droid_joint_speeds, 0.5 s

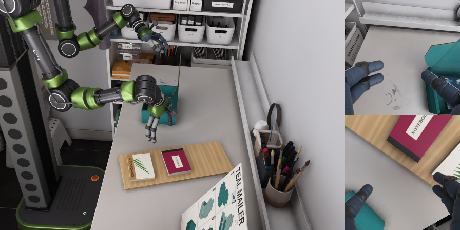R joints 15 13 101 37 -93 116, 572 -286 86, 8 -3 -100, -56 -83 -2, 103, tips 0 -61 145, 12 59 147, -12 59 146. L joints 13 -6 129 52 -85 69, 554 208 204, 78 -4 -62, -5 -100 0, 60, tips 0 39 138, 12 -38 139, -12 -38 138. Torso joints 747. Base. Camera 608 -1318 923, 0 81 -59, 100 3 5

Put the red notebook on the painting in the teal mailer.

[0.11, 0.27, -0.46, -0.40, 0.50, 0.82, 0.19, 0.000, 0.000, 0.000, 0.000, 0.000, 0.000, 0.000, 0.000, 0.000, 0.00, 0.00, 0.00, 0.00, 0.00, 0.00, 0.53, 0.000, 0.000, 0.000, 0.000, 0.000, 0.000, 0.000, 0.000, 0.000, 0.000, 0.000, 0.000, 0.000]
